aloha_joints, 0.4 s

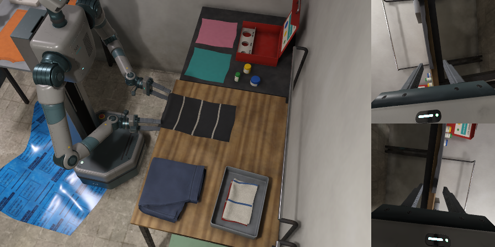R joints 7 35 -70 111 -70 -57 9, 503 -104 792, 97 21 -11, 11 0 99, 67. L joints -8 29 -47 111 -74 -39 2, 503 119 792, 97 -21 -12, -12 0 -99, 66. Torso joints 759. Base. Camera 923 -1089 2436, -14 53 -84, 97 22 -2
[-0.140, 0.509, -0.826, 1.945, -1.284, -0.677, 0.041, 0.52, 0.124, 0.608, -1.219, 1.933, -1.228, -0.993, 0.158, 0.52, 0.759, 0.000, 0.000, 0.000]

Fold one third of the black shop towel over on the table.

[-0.124, 0.489, -0.872, 1.789, -1.784, -0.768, 0.445, 0.47, 0.117, 0.571, -1.248, 1.778, -1.587, -1.062, 0.388, 0.45, 0.759, 0.000, 0.000, 0.000]
